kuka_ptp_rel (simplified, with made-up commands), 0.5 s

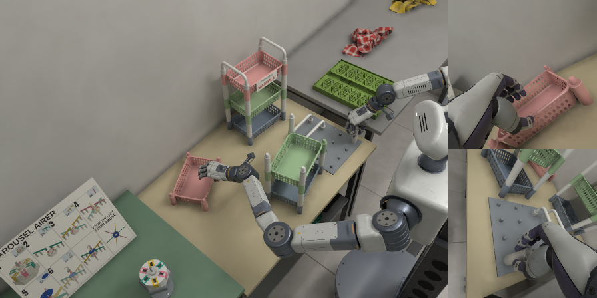R joints 38 97 -61 126 95 -32 -22, 386 -339 68, 0 0 -100, 71 71 0, 15, tips 15 29 124, 24 57 125, 6 61 125, -10 40 64, -21 39 57. L joints 67 29 -77 70 7 -51 78, 796 203 85, 48 8 -87, -86 -15 -49, 42, tips 15 -18 125, 21 -75 125, 4 -75 125, -13 -76 121, -27 -78 109. Torso joints 587. Base. Camera 38 945 1508, 43 -48 -77, -81 -58 -9

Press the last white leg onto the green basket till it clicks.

R: PTP_REL {A1 5.91, A2 -3.23, A3 11.00, A4 5.68, A5 -1.98, A6 -14.02, A7 14.05}
R: GRIP(0.4)
R: SET_thumb({thumb_x 0.3, thumb_y -1.1, thumb_z -0.3})
R: SET_index({index_x -0.3, index_y -0.9, index_z 0.1})
R: SET_ring({ring_x 0.2, ring_y -0.1, ring_z -5.1})
R: SET_little({little_x -0.1, little_y 0.9, little_z -3.7})
L: PTP_REL {A1 0.02, A2 -0.06, A3 -0.01, A4 -0.09, A5 0.02, A6 0.02, A7 -0.03}
L: GRIP(42.7)
